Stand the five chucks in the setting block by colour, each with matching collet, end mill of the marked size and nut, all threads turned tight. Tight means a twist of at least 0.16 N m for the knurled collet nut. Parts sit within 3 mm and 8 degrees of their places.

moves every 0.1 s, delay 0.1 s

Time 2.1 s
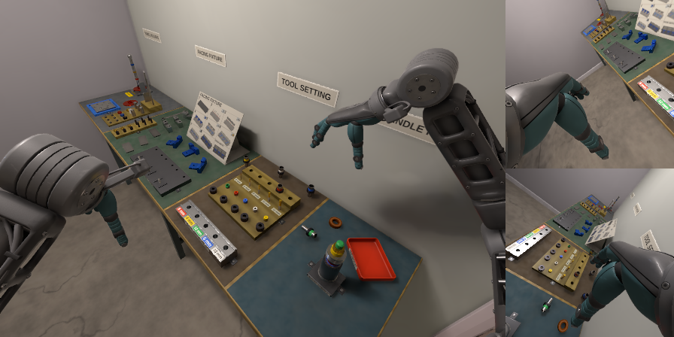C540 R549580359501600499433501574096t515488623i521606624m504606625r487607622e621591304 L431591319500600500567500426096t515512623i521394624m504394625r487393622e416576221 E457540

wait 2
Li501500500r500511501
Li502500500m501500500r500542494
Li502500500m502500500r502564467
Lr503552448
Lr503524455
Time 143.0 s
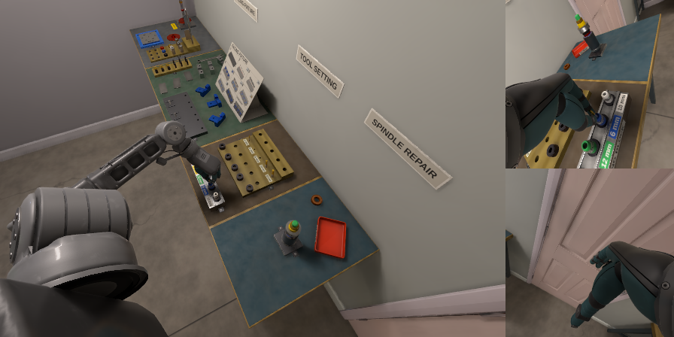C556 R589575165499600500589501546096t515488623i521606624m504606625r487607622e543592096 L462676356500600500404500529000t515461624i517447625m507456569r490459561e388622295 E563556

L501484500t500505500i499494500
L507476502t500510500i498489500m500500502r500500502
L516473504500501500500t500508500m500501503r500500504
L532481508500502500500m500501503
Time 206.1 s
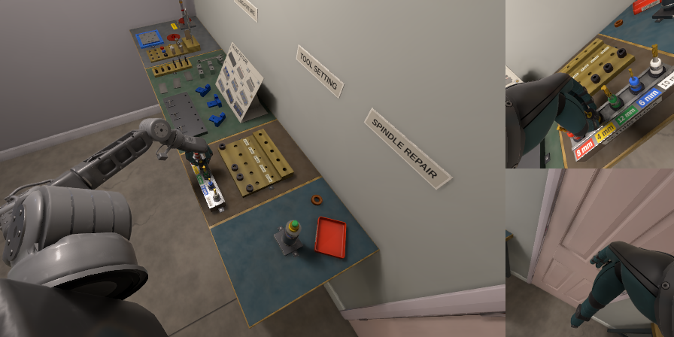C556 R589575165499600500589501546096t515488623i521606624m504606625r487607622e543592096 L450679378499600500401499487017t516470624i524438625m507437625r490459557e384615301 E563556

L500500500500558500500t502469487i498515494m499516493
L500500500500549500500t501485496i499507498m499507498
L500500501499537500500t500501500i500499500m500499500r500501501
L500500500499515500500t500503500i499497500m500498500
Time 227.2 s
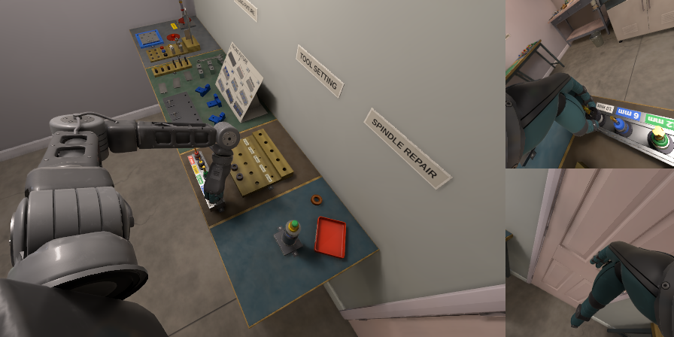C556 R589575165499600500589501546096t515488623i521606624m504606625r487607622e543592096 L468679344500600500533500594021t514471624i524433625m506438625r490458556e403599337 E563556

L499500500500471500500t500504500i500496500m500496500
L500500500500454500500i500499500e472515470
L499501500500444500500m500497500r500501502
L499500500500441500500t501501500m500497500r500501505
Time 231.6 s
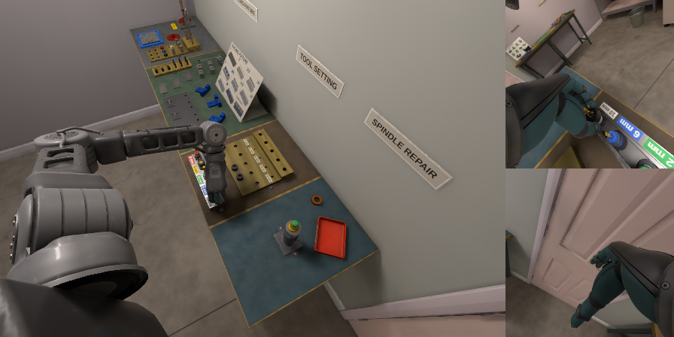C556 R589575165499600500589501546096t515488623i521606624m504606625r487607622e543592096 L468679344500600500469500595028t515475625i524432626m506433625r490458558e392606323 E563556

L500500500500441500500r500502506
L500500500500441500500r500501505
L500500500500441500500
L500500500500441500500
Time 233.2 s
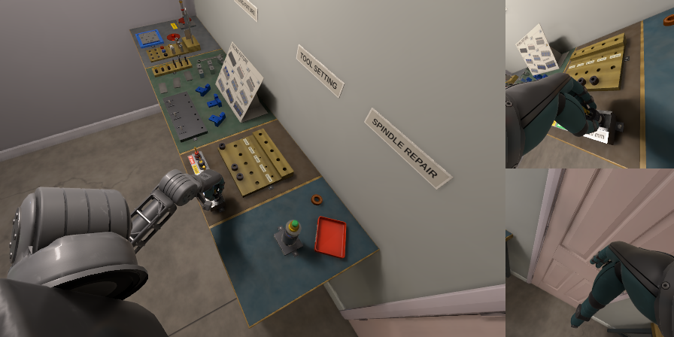C556 R589575165499600500589501546096t515488623i521606624m504606625r487607622e543592096 L467679344500600499456500410019t514470624i524437626m506436625r490460563e400633251 E563556

Lt503482495r500500497
hold
L501501501r500499497
hold
Lr500499497
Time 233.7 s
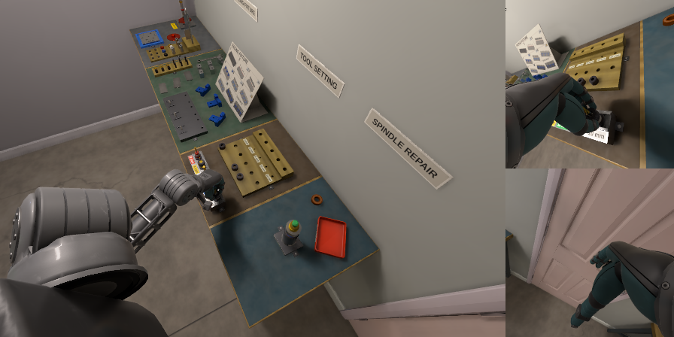C556 R589575165499600500589501546096t515488623i521606624m504606625r487607622e543592096 L468679344500600499455499410018t514470625i524437626m505437625r490459560e400633251 E563556

hold
hold
L501500500501515500500r500499498
L501501500501537500500
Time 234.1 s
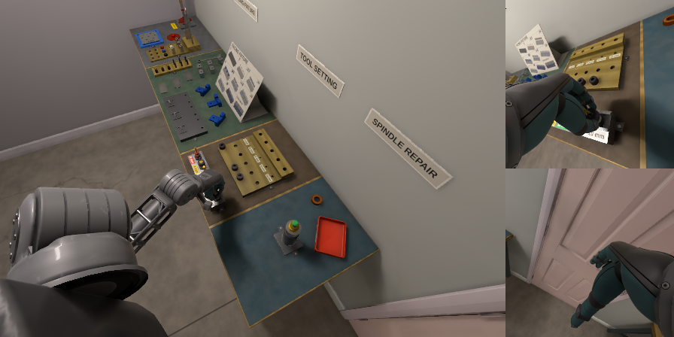C556 R589575165499600500589501546096t515488623i521606624m504606625r487607622e543592096 L468679344500600499455499411018t514470625i524437625m505437625r490459557e400634252 E563556

L500501501500553500500
L501500501499557500500e446442585
L501500500499557500500
L501501500500557499500e488463570
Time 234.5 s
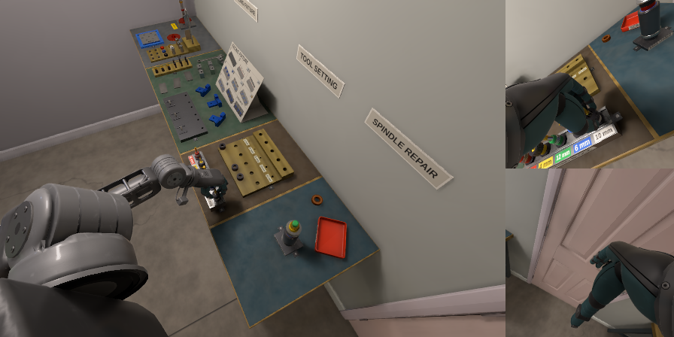C556 R589575165499600500589501546096t515488623i521606624m504606625r487607622e543592096 L467679344499600500405499470018t515470625i524437625m505437624r490458556e377611284 E563556

L501501501499557499500e510498547
L501501500499558499500e525525532
L502500499499559499500e528519539
L501500500500560500500t500482494m501505498r500499500
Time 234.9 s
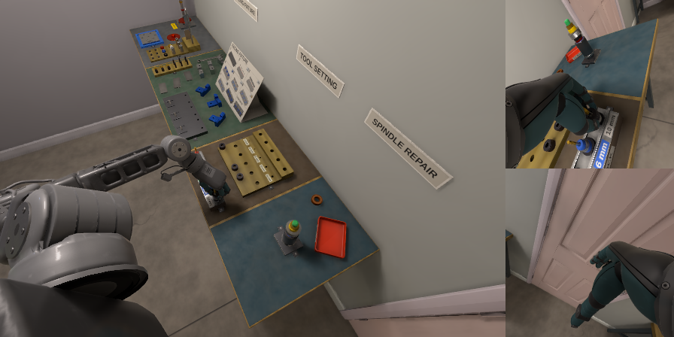C556 R589575165499600500589501546096t515488623i521606624m504606625r487607622e543592096 L467679344500600500412500548018t516470625i524437625m505438624r490458556e383614301 E563556

L501500500500560500500
L501501500500560500500
L501500500499558500500e531477555
L501500500500555501500e532472552
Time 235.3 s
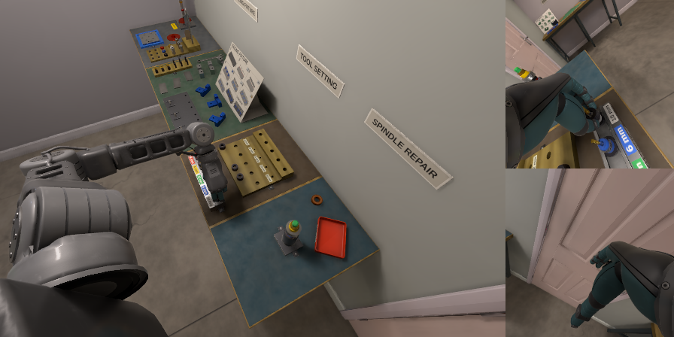C556 R589575165499600500589501546096t515488623i521606624m504606625r487607622e543592096 L468679344501600500475500597018t516470624i524437625m506437625r490457556e393607324 E563556

L501500500500551501500t500487496i499507498m500504498
L501500500500541500500t500497499i500502499m500501499
L500500500500527500500t500502500i500499500m500499500
L500501499500505500500t500504500i499497500m500497500
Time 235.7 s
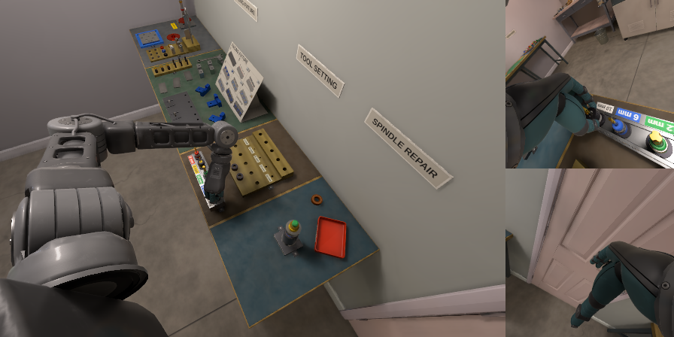C556 R589574165499600500589501546096t515488623i521606624m504606625r487607622e543591096 L468679344500600500531500595020t516471624i525435626m506436625r490457556e403599337 E563556

L500500499500483501500t500505500i499496500m500496500
L500501499500462501500
L500501500500449500500t500502500r500501502
L499501500500442500500t499501500r500501505e465520454
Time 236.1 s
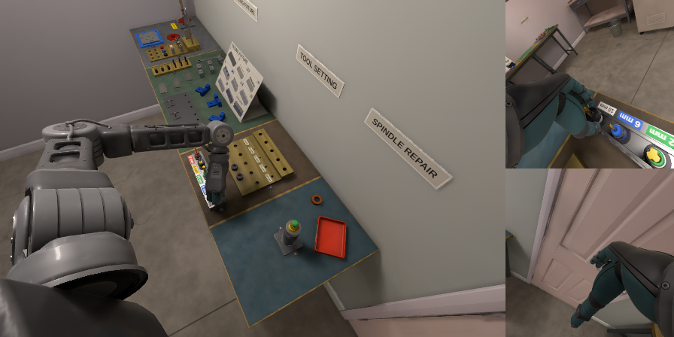C556 R589575165499600500589501546096t515488623i521606624m504606625r487607622e543592096 L468679344500600500489500599029t516475624i524431626m506432625r490457556e396604329 E563556

L499500500500441500500r500501505
L499500500500441500500t499500500m500499501r500501505
L500500500500441500500r500501505
L500500500500441500500r500501504
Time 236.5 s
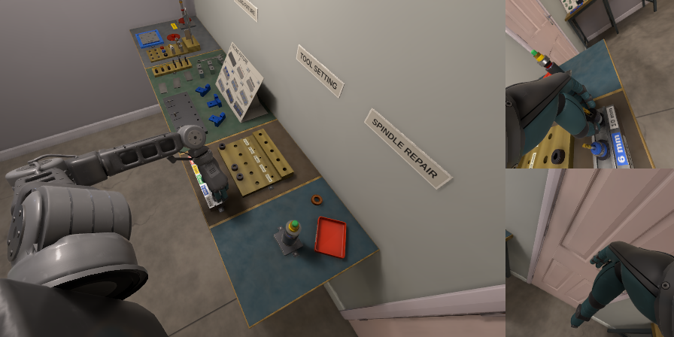C556 R589575165499600500589501546096t515488623i521606624m504606625r487607622e543592096 L468679344500600499426500567030t515476624i524431626m506431625r490459562e386610313 E563556

L500500500501441500500r500501503
L500500499501441500500
L500500499500441500500
L501500500500441500500e514528432
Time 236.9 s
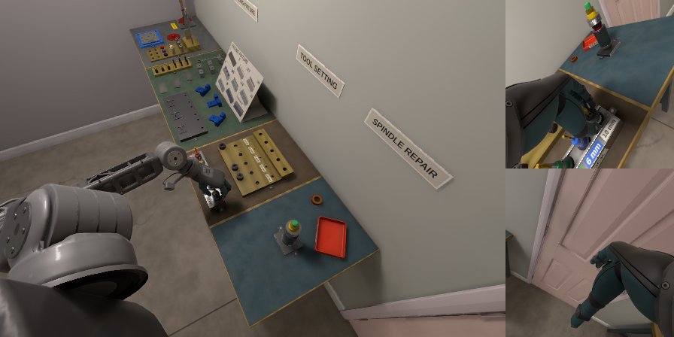C556 R589575165499600500589501546096t515488623i521606624m504606625r487607622e543592096 L467679344499600500402499481030t515475624i524431626m506431626r490460566e380616282 E563556

L501500500500441500500t500495500i500506500m500506500
L502500499501441500500e556547423
L502500499501446500500t500495500i500506500m500506500e556537439
L502500499500466500500t500501500i500501500m500506500
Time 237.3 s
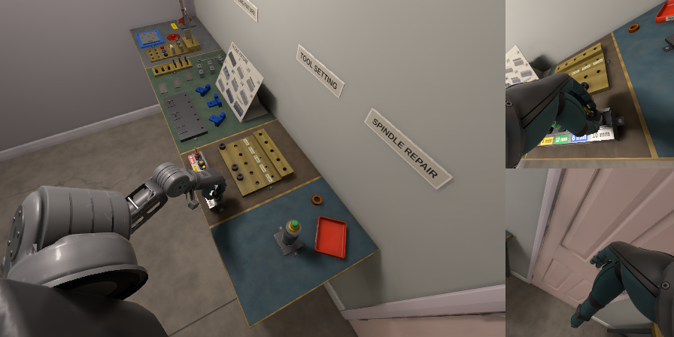C556 R589575165499600500589501546096t515488623i521606624m504606625r487607622e543592096 L468679344501600500445500416022t514473625i524436626m506436626r490460566e397632254 E563556

L501500500500487501500t501498499i500502499m500502499
L501501500500498501500t502490498i499505499m500504498r500500499
Lt502483496i499508498m500505497r500500497
Lt502486497i499506499m500504498
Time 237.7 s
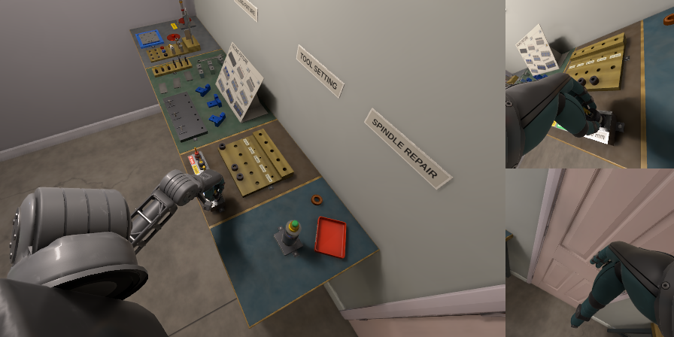C556 R589575165499600500589501546096t515488623i521606624m504606625r487607622e543592096 L468679344500600500456500410020t514472624i524437626m506438625r490460565e401634251 E563556

L501500500500515500500t502486496i499506498m500505498r500500497
L502500500500537500500t503485496i499507498m499506498r500500497
L501500500500553500500t503483495i499508497m499507497
L502500500500557500500t503484495r500499497
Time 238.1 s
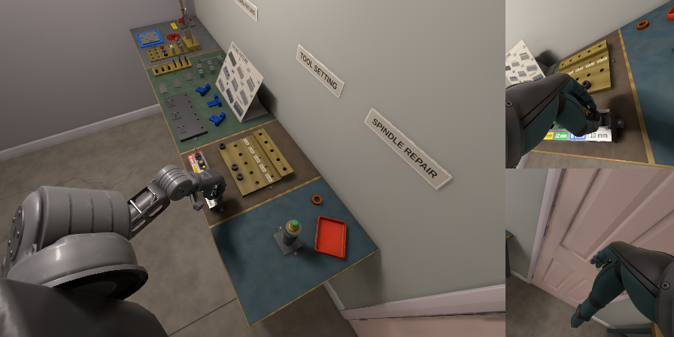C556 R588575165499600500589501546096t515488623i521606624m504606625r487607622e543592096 L468679344499600500423500436019t514471624i524437626m506439625r490460561e385623267 E563556

L502500500499557499500t503483495i498509497r500499497e466445584
L502500500499556499500e489464571
L502500499499556499500m500505498r500499498e510498547
L502500498499558500500e524523532
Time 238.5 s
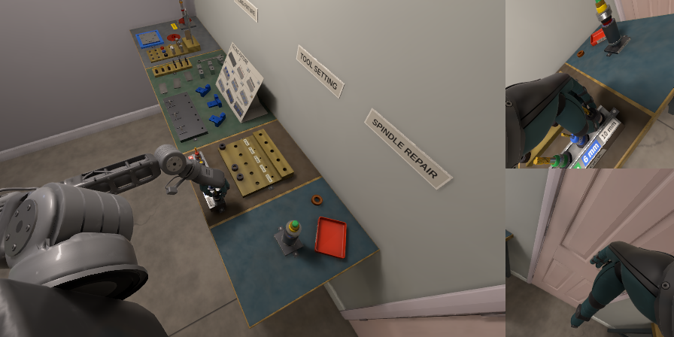C556 R588575165499600500589501546096t515488623i521606624m504606625r487607622e543592096 L468679344499600500400499509018t515471624i523437625m506439624r490458558e378609294 E563556

L502500498499559499500e528519539
L502500499499560500500t501483495r500499499
L501500499499560500500
L501500498499560500500
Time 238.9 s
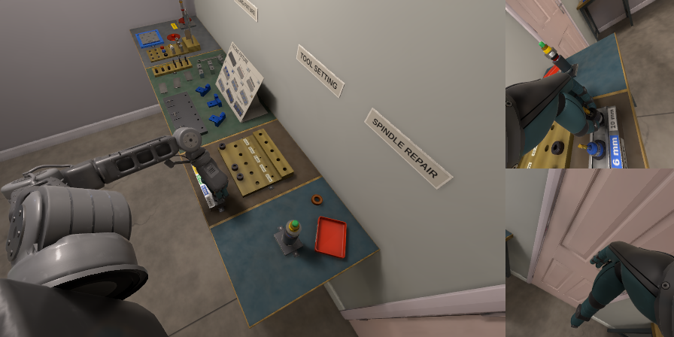C556 R589575165499600500589501546096t515488623i521606624m504606625r487607622e543592096 L468679344500600500439500579018t516471624i523437625m506439624r490457556e388611313 E563556

L501500498500558500500
L501499499500555500500e532473550
L500500499500551501500t500488497i499507498m500503499
L500500499500541501500t500497499i500502499m500501499
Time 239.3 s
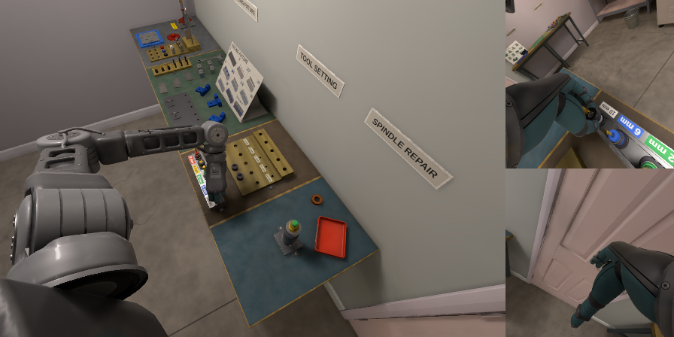C556 R589575165499600500589501546096t515488623i521606624m504606625r487607622e543592096 L468679344500600500502500600018t516471624i523436625m506439625r490457556e396604329 E563556

L500500499500527500500t500502500i500499500m500499500
L500500500500505500500t500504500i500497500m500497500
L499500501500483500500t500504500i500496500m500496500
L499500500500462500500
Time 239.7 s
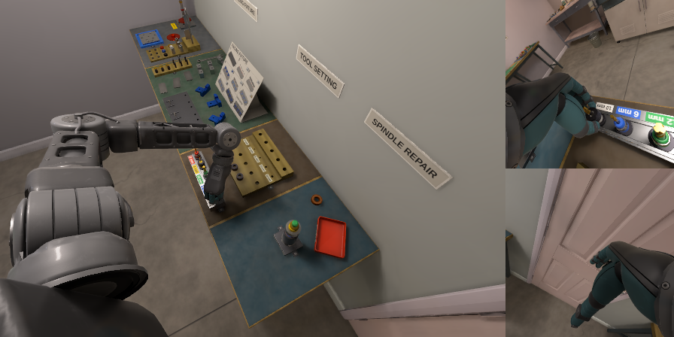C556 R589575165499600500589501546096t515488623i521606624m504606625r487607622e543592096 L468679344500600500523500597025t515474624i524433626m506436625r490457556e402600335 E563556

L499500499500449500500t500501500m500496500r500501502
L500500499499442500500r500501505
L500500500500441500500m500497501r500503506e467520449
L500500500500441500500r500502506
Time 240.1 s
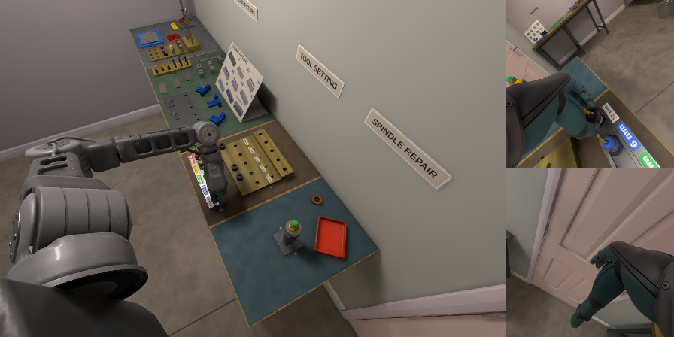C556 R589575165499600500589501546096t515488623i521606624m504606625r487607622e543592096 L468679344500600500450500587029t515476624i524431625m506432625r490459561e389608318 E563556

L499500500500441500500
L500501500500441500500r500500503
L500501500500441500500m501500500
L501500500501441500500
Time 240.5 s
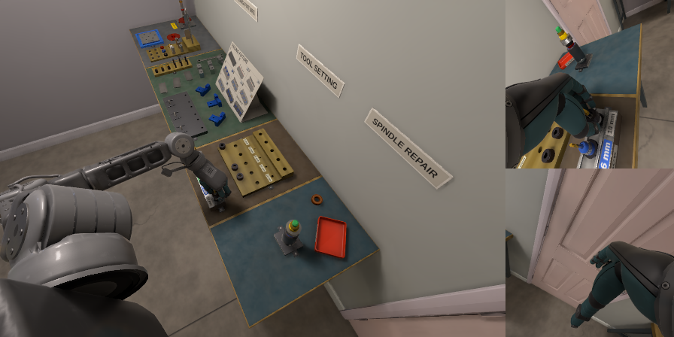C556 R589575165499600500589501546096t515488623i521606624m504606625r487607622e543592096 L468679344499600499402499522029t515476624i524431625m506431626r490460565e380614294 E563556

L500500499501441500500
L501500499501441500500r500500501e515528430
L501500499500441499500t500495500i500505500m500506500
L502500499500441499500
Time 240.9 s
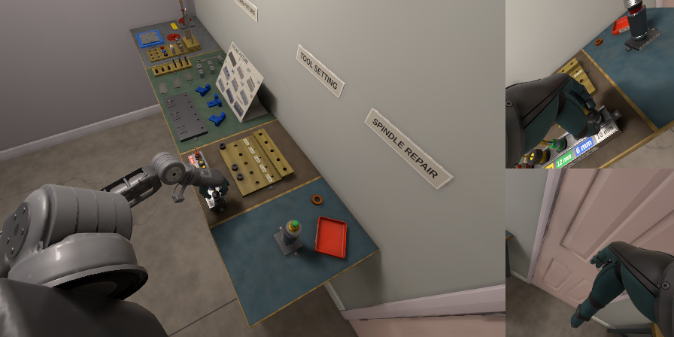C556 R589575165499600500589501546096t515488623i521606624m504606625r487607622e543592096 L467679344500600499417500443028t516475624i524432626m507433626r490460566e385624267 E563556

L502500499500446500500i500505500m500506500e557537440
L502500499500466501500t500501500i500506500m500501500
L501500500501487501500t500495499i499503499m500503498e514507490
Lt501489497i499504498m499507497r500500497
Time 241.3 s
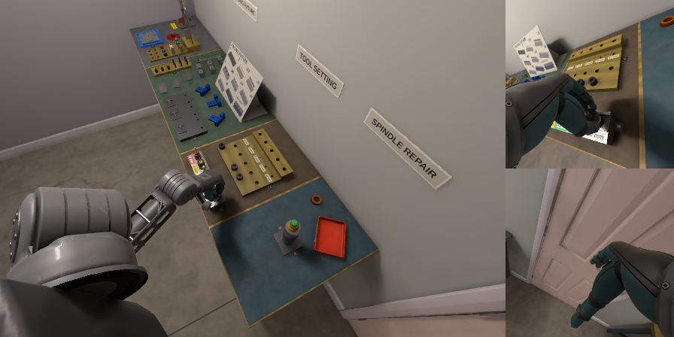C556 R589575165499600500589501546096t515488623i521606624m504606625r487607622e543592096 L468679344501600500455500410021t515473624i524438626m507436626r490460566e401634251 E563556

L501500499500500501500t501484496i499505498m499508497
L501500499t501488497i499504499m500506498
Li499505499r500500497
hold
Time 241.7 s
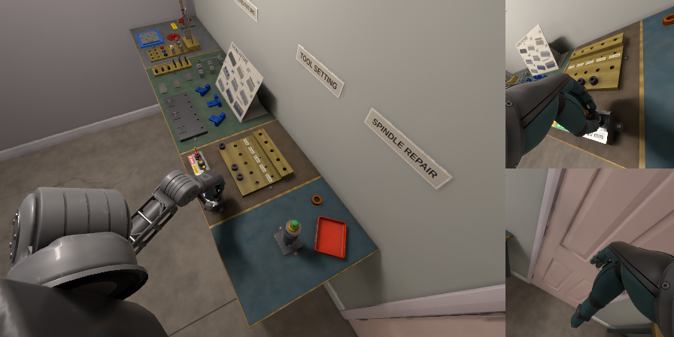C556 R589575165499600500589501546096t515488623i521606624m504606625r487607622e543592096 L468679344500600500456500410019t515471624i523437625m506437625r490460563e401634251 E563556

L500500500500515500500t502482494i499509497m499510496r500500497
L500500500500537500500t503476492i498512496m499513495r500499497
L499500501500553500500t503475491
L501500500499557499500t503473490i498513495m500514494r500499497e445442584
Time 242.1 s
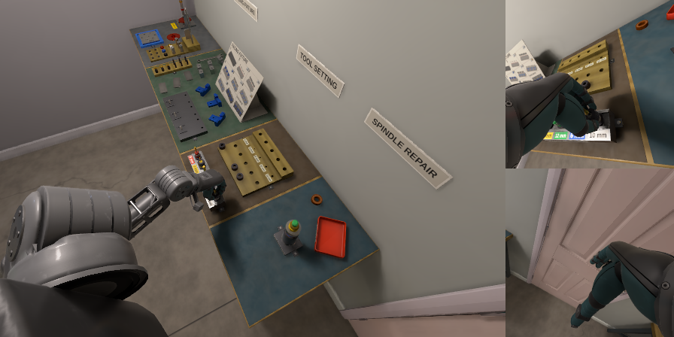C556 R588575165499600500589501546096t515488623i521606624m504606625r487607622e543592096 L468679344499600500423500436018t516470624i523438625m506438625r490459559e385623267 E563556

L501500500499557499500t503468487i498516494m499516493e466446583
L501500500499556500500t503465485i498517494m499517492r500499498e488464570
L501500500500557500500e510498547
L501500500499558499500r500499499e524522533
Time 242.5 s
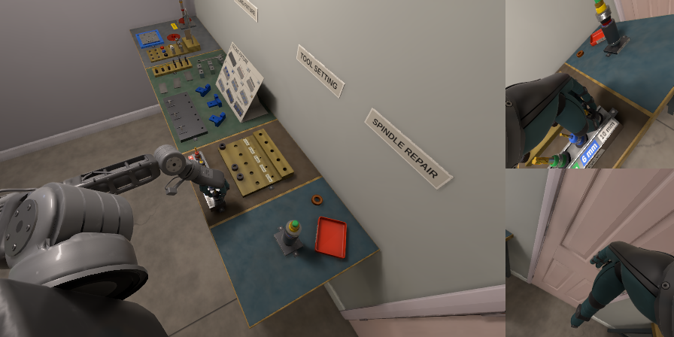C556 R589575165499600500589501546096t515488623i521606624m504606625r487607622e543592096 L467679344499600500400499509017t516470624i525439625m505438625r490458557e378609294 E563556

L501500500499559499500r500499499e527518540
L501500500499560500500
L501500500500560500500
L501500500500560500500
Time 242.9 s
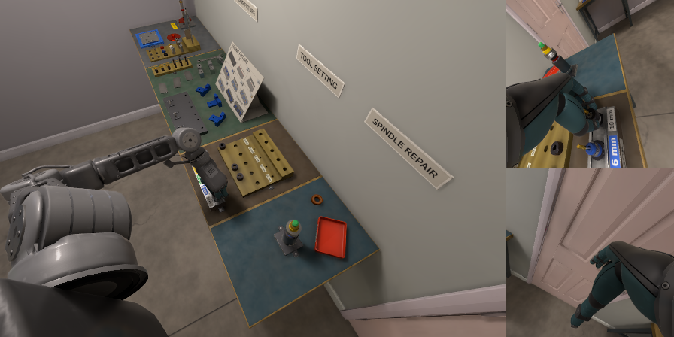C556 R589575165499600500589501546096t515488623i521606624m504606625r487607622e543592096 L467679344500600500439500579016t516470624i525439625m505439625r490457556e387611313 E563556

L501500500500558500500e531477555
L501500500500555501500e532472551
L501500500500550501500t502475491i497512496m500511495
L501500500500541500500t500492498i499504499m500503499
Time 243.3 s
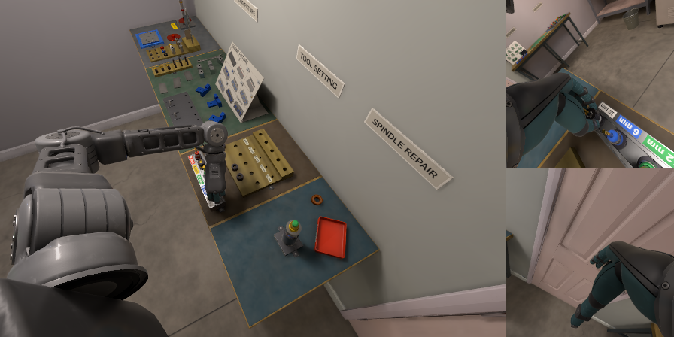C556 R589575165499600500589501546096t515488623i521606624m504606625r487607622e543592096 L467679344500600500510500599017t516470624i525438625m505439625r490457556e399601333 E563556

L501500500500527500500t500501500i500499500m500499500
L501500500500505500500t499503500i500497500m500497500
L501500500500483500500t499505500i500495500m500495500r500500501
L500501499500462500500t499505500i499494500m501493500r500502505
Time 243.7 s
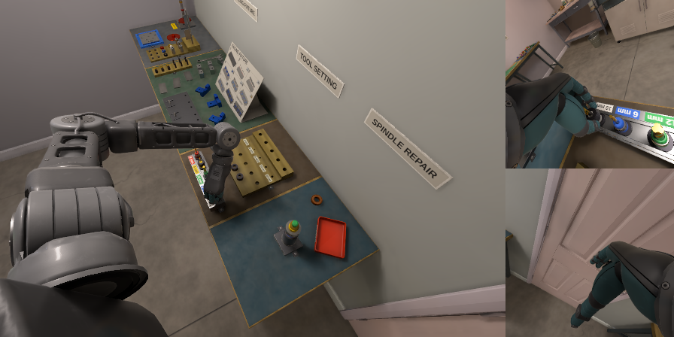C556 R589575165499600500589501546096t515488623i521606624m504606625r487607622e543592096 L468679344500600500523500597023t516473624i525434626m505435625r490457556e401600335 E563556

L500501499500449500500t499503500m501496500r500503506
L499501500500442500500i499498500r500502507e466520455
L499500500500441500500r500501505
L499500500500441500500t500499500r500500504
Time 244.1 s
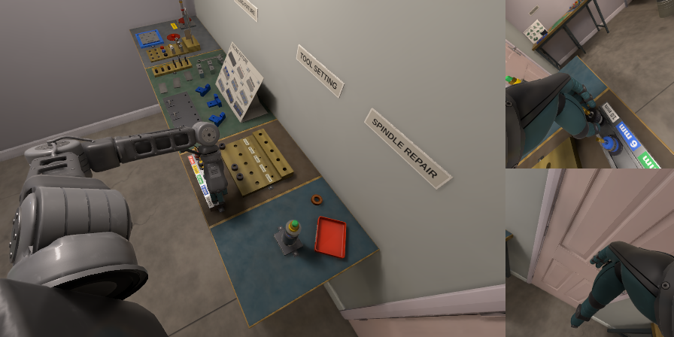C556 R589575165499600500589501546096t515488623i521606624m504606625r487607622e543592096 L468679344500600500450500586031t515476624i524430626m506431625r490460563e389608318 E563556

L500500499500441500500
L500500500500441500500
L500500500500441500500
L500500500500441500500
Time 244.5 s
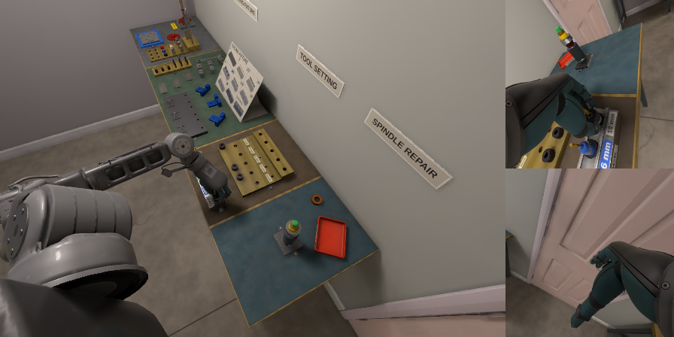C556 R589575165499600500589501546096t515488623i521606624m504606625r487607622e543592096 L467679344499600500402499522030t515475624i524430626m506431625r490460566e380614294 E563556

L501500499500442500500
L501500499501442499500e515528430
L501500499501441499500t500495500i500506500m500505500
L501501499500440500500
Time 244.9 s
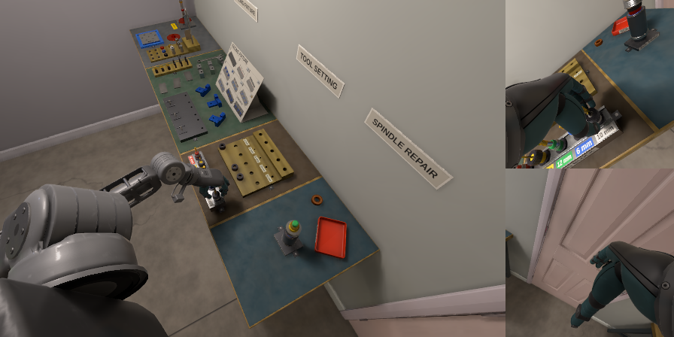C556 R589575165499600500589501546096t515488623i521606624m504606625r487607622e543592096 L467679344500600500417500444028t515474624i524432626m506432625r490460566e385624266 E563556

L502500499500446500500i500507500m500505500e557537440
L502500499500466500500i500502500m500505500e537520468
L501500500500486501500i500502499m500501499
L500500501500498501500t502484495i498508497m500508496r500500499
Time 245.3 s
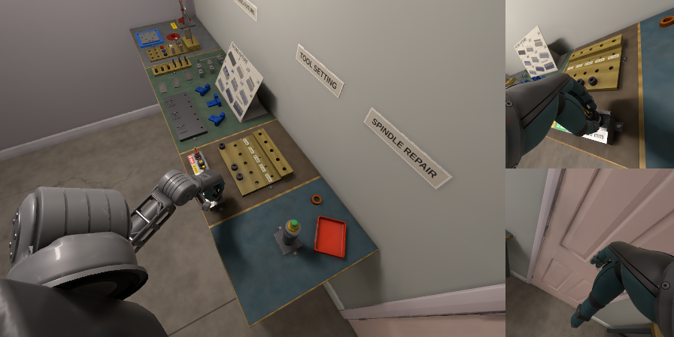C556 R588575165499600500589501546096t515488623i521606624m504606625r487607622e543592096 L468679344501600500456500410021t515472625i524436626m506436626r490460566e401634251 E563556

Lt503471489i497515495m500513494r500500497
Lt504464483i497518493m499516492
L501500500500515500500t504466484r500500497
L501500500500537500500t504466485i497519493m499517492r500500497
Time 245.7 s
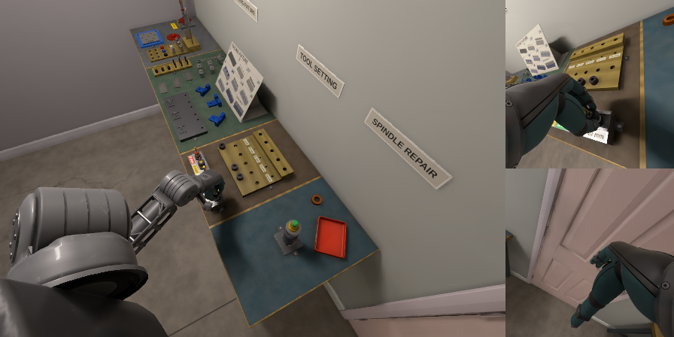C556 R589575165499600500589501546096t515488623i521606624m504606625r487607622e543592096 L468679344500600500450500413017t515469624i524438625m505437625r490460563e398632253 E563556

L500500501500553500500i497518493
L501500501500557500500r500499497
L501500500500557500500e466446584
L501500500500557500500m501515493r500499497e489465570
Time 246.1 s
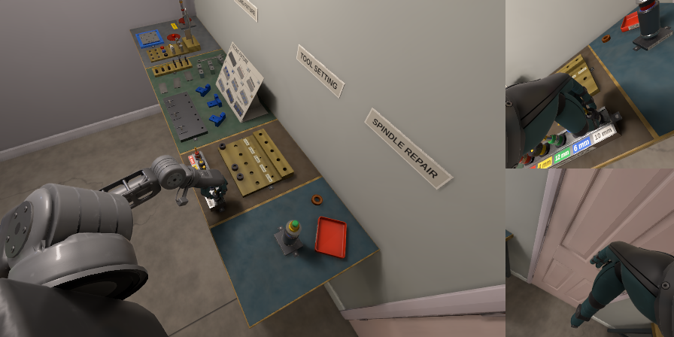C556 R588575165499600500589501546096t515488623i521606624m504606625r487607622e543592096 L467679344499600500404499470017t516469624i524438625m505438624r490459559e377612283 E563556

L501500501499557500500e511499547
L502500500499558499500e525523534
L502500500499559499500t502466485r500499498e528518540
L501500500499560500500
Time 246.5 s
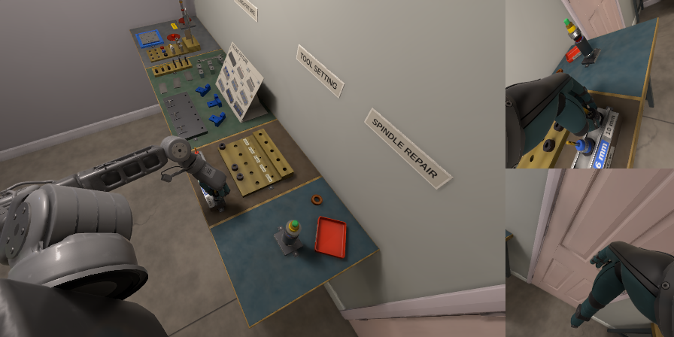C556 R588575165499600500589501546096t515488623i521606624m504606625r487607622e543592096 L468679344500600500412500547017t517470624i524438625m506438625r490458557e383614301 E563556

L502500500500560500500
L502500499500560500500
L501500499500559500500e531477556
L501500500499556501500t498466484r500499500e532471553
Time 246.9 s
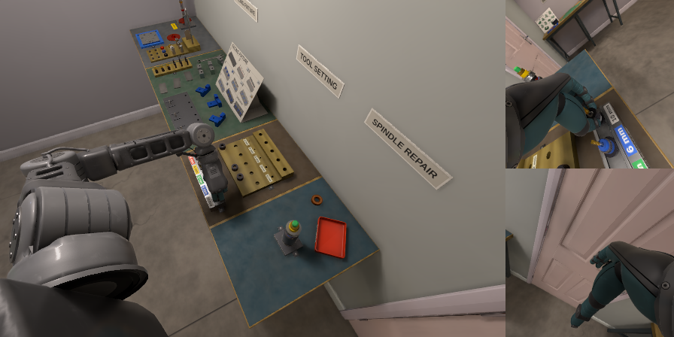C556 R589575165499600500589501546096t515488623i521606624m504606625r487607622e543592096 L468679344501600501465500594017t520470624i524437625m506439624r490458556e390610318 E563556

L500500500499549501500t497475491i498513496m500509496
L499500500500534501500t497493498i499504499m500502499r500500501
L498500500500519500500t496502500i500500499m500497500r500501500
L499500500500492500500t494505500i500499499m500494500
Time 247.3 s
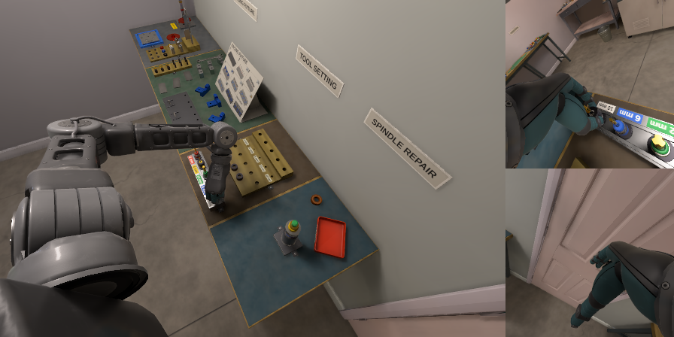C556 R589575165499600500589501546096t515488623i521606624m504606625r487607622e543592096 L468679344500600500522500597017t525469624i524435626m506441624r490457556e401601335 E563556

L500500500500486500500t494506500i500497499m501493500
Lt494505500i500496500m501494500r500501505
Lt495503500m500496501r500501506
Lt496501500m500498501r500500507
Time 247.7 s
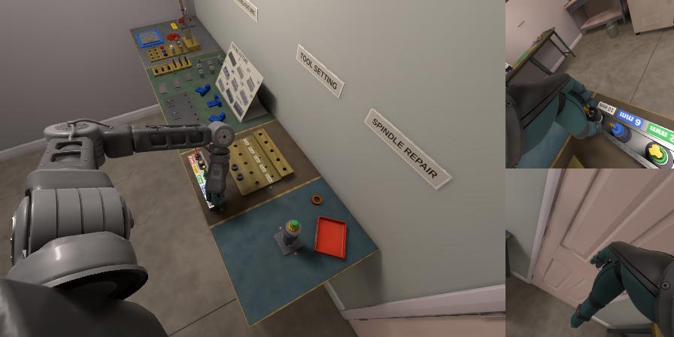C556 R589575165499600500589501546096t515488623i521606624m504606625r487607622e543592096 L468679344501600500512500599030t517476624i524431625m506432624r490459560e400602333 E563556

L500501500500498500500t498503501i500497501m500496501r500501505
L500500500500494500500i500497500r500501504
L500500500500491500500t500502500
L500499500500491500500r500500502
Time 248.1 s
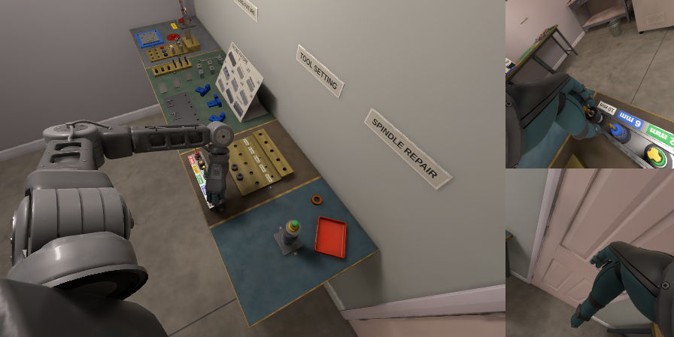C556 R589575165499600500589501546096t515488623i521606624m504606625r487607622e543592096 L468679344500600500507500600035t515479625i524428625m506428625r490460565e399602332 E563556

L500494500500494500500
L500486500
L500476500500498500500
L501467502500497500500
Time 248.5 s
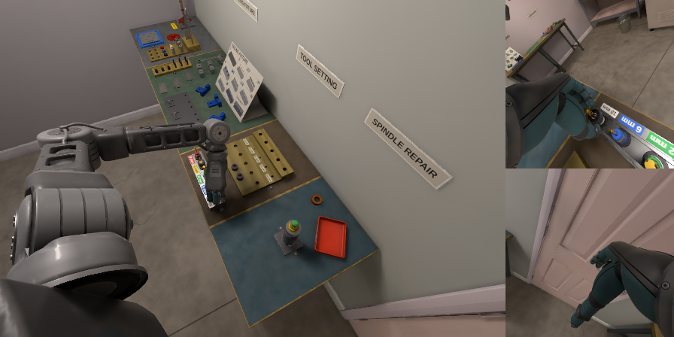C556 R589575165499600500589501546096t515488623i521606624m504606625r487607622e543592096 L468676344500600500500500600036t515479624i524428625m506428625r490459566e397602330 E563556

L501466506500493500500
L504475512500487500500
L507488517500481500500
L508497520499479500500e502503500
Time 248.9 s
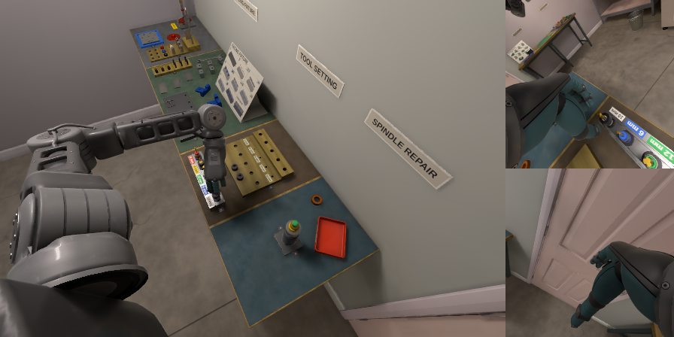C556 R589575165499600500589501546096t515488623i521606624m504606625r487607622e543592096 L470664348500600500483500599036t515479624i524428625m506428625r490459566e395603328 E563556

L508502521500479500500
L507506520500480500500
L507509517500480500500
L507510516500480500500
